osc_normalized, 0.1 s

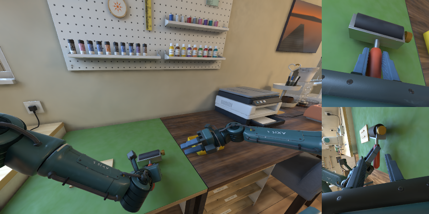R 435 -242 892, 32 83 -46, 10 -51 -85, 40. L 461 -89 806, 74 -33 -59, -20 -94 29, 27. Base. Camera 118 -28 1232, 89 -28 -36, -30 -95 0

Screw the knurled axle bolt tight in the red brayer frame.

[0.000, 0.000, 0.000, 0.000, 0.000, 0.000, 0.28, 0.019, -0.018, -0.007, 0.036, -0.005, 0.028, 0.97, 0.000, 0.000, 0.000]
